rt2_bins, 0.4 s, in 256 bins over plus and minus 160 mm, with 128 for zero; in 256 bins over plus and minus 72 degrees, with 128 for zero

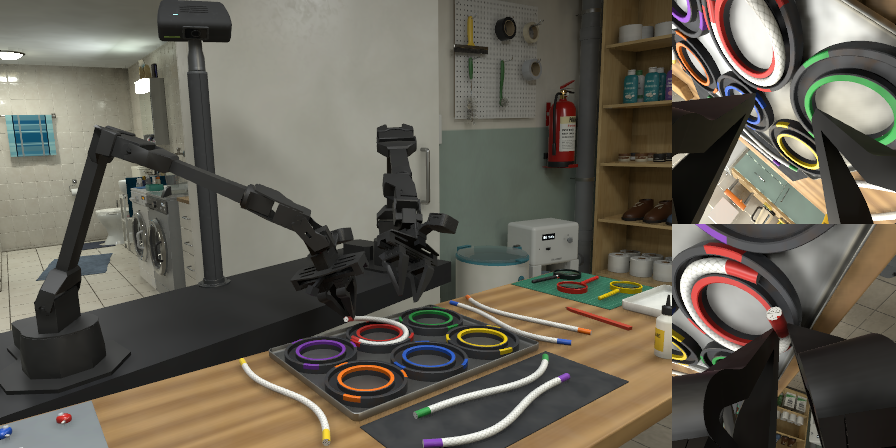R 390 -68 50, 20 37 -91, -91 -29 -31, 8. L 446 42 73, 40 -49 -77, 13 87 -48, 44. Camera 1037 -723 372, -71 69 -16, 70 71 -4

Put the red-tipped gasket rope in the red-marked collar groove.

0 129 128 125 128 128 129 255 129 127 127 129 127 126 85
